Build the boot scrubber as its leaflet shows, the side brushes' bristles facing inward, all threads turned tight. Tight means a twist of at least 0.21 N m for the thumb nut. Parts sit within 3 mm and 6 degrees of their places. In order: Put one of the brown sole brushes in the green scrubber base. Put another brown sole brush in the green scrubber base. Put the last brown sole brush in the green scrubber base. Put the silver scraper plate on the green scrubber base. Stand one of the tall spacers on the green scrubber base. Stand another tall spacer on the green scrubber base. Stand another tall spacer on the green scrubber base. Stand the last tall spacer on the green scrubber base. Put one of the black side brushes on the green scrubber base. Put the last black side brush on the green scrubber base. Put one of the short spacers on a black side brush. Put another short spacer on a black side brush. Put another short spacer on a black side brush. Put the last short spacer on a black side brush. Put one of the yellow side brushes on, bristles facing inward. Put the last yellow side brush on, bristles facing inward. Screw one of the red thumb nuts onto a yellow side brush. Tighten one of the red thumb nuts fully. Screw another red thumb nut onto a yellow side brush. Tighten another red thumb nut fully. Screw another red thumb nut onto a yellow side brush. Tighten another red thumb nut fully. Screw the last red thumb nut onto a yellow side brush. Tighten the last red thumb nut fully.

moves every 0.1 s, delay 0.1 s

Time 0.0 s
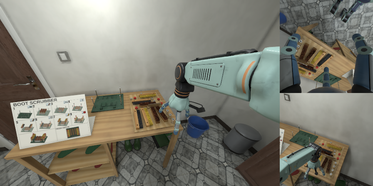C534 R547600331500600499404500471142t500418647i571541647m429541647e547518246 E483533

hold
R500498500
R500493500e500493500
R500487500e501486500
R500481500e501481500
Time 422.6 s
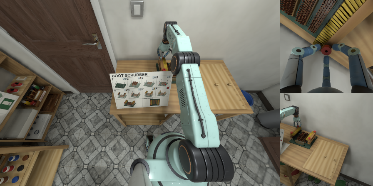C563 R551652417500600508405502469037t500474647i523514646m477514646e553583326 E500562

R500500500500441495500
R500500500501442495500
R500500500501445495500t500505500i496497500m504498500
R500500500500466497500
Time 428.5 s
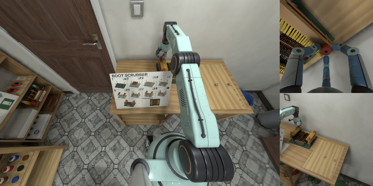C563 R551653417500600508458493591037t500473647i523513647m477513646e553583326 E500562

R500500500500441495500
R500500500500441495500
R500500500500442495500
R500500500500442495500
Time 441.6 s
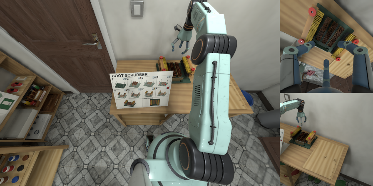C563 R577623403500600500600500506069t500457647i537521646m463521647e565560317 E500562

done
